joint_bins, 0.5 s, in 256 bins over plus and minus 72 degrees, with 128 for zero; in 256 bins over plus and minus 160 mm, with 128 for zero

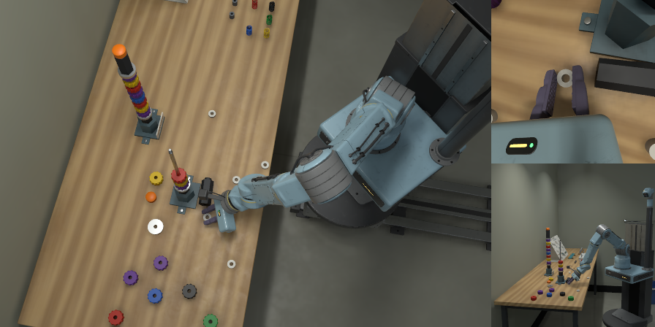R joints -18 56 -29 120 12 -40 -136, 613 -97 735, 66 -31 -68, -43 -90 -1, 22. Torso joints 445. Base. Camera 760 268 2211, -21 -27 -94, -80 60 1

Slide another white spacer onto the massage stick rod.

128 102 123 133 113 148 118 44 128 128 128 128
